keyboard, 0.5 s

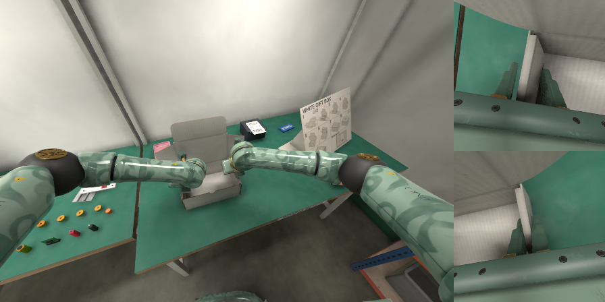R 25 529 418, -14 89 44, 96 1 29, 9. L -194 545 357, -43 83 35, 90 35 26, 36. Base. Camera 585, 0 70 71, 100 0 0

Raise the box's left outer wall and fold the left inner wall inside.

R> a9 w9 i1 q2 x2 L> a7 f1 w2 q2 x1
